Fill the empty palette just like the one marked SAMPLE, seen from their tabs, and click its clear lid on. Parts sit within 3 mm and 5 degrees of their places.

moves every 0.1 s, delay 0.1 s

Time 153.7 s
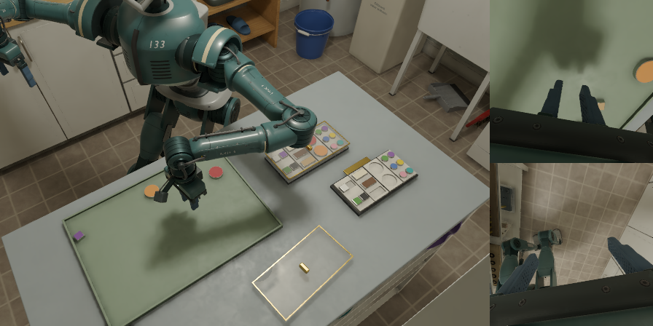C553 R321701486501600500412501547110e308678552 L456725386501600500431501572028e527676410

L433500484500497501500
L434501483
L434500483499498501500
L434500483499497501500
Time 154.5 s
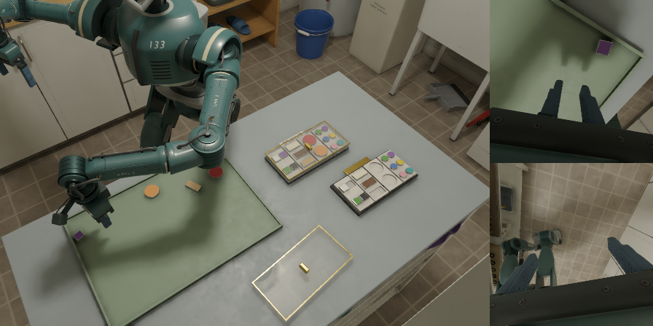C553 R321701486501600500412501547110e308678552 L400725373500600500425500566028e472675397

L470513491499499501500
L483513493
hold
L500502498499500500500
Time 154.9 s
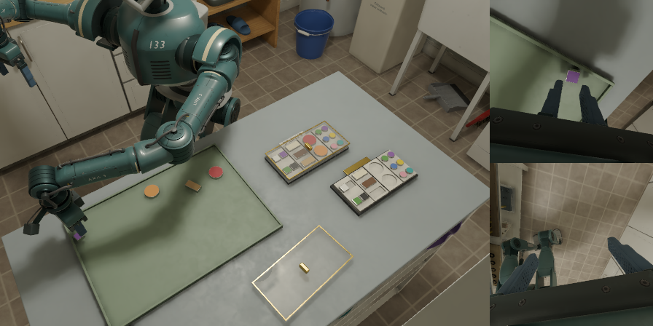C553 R321701486501600500412501547110e308678552 L386730370500600500424500565028e455677401

hold
hold
L500508499
L500515500
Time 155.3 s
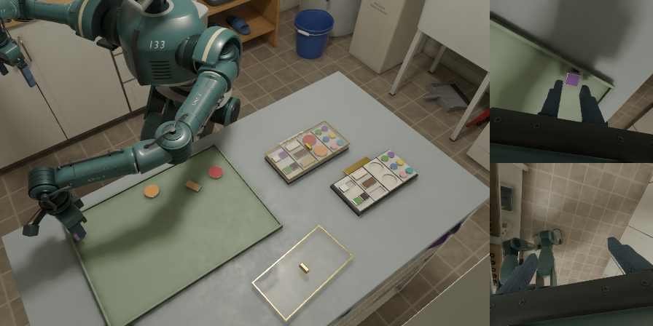C553 R321701486501600500412501547110e308678552 L386731369500600499424500565028e455678401

L500515500
L500510500
L500505500
hold
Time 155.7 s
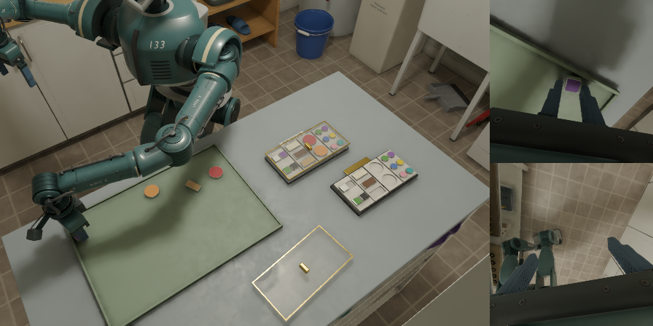C553 R321701486501600500412501547110e308678552 L386736369500600499424500565028e455680401

hold
L500500500500500500484
hold
hold
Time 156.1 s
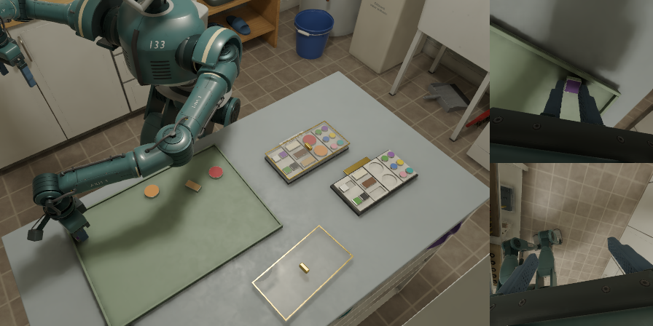C553 R321701486501600500412501547110e308678552 L386736369500600499424500565022e455680401

hold
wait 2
L500494500
L501486500
L509478501
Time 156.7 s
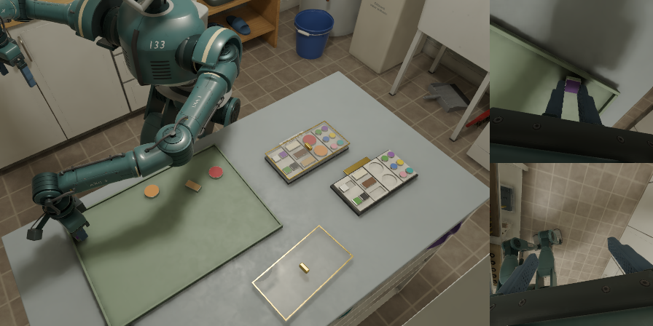C553 R321701486501600500412501547110e308678552 L386734369499600499424500565021e455679401

L519476504500501500500
L533483507e538491488
L545492510501502500500e552494489
L558498512501502500500
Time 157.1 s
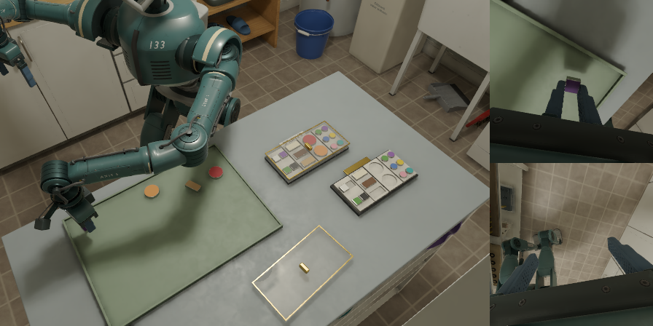C553 R321701486501600500412501547110e308678552 L396727371499600498424500566021e465676398

L566500514501503499500
L570501515501503499500
L569501515501503499500
L569501515501503499500
